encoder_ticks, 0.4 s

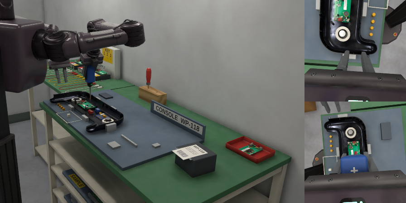R joints 113 63 -106 125 -63 7 101, 454 -152 212, 25 34 -91, 81 -59 0, 42. L joints 105 21 -117 83 -60 34 30, 506 43 130, -20 -28 -94, -81 58 0, 30. Torso joints 771. Base. Camera -1024 -943 664, 90 26 -34, 29 -95 4
3330,2762,846,3473,1333,2124,3198,42,3244,2289,714,2996,1370,2433,2394,30,771,0,0,2048

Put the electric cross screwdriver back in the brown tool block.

3351,2763,867,3472,1307,2152,3213,32,3244,2290,714,2997,1370,2432,2394,30,771,0,0,2048
